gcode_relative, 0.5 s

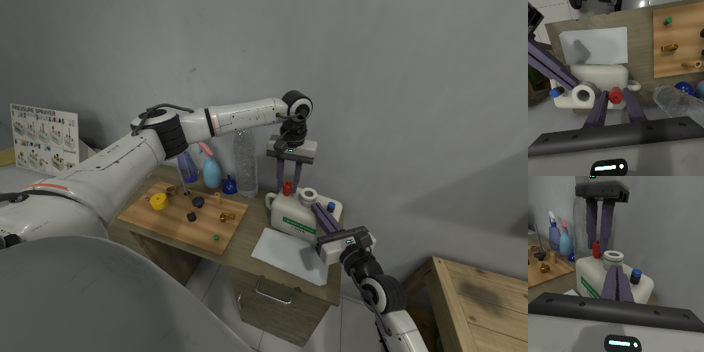R 545 144 144, 63 76 -16, 77 -63 0, 3. L 554 253 165, -1 0 -100, -28 96 0, 37. Base. Head 36 40. Camera 138 49 594, 62 45 -64, 58 -81 0

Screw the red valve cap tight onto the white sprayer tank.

T1 G91 G1 X-0.1 Y0.3 Z4.5 A0.0 B0.0 C0.0 S6.6
T2 G91 G1 X-0.7 Y0.5 Z16.5 A0.2 B0.0 C0.7 S46.4
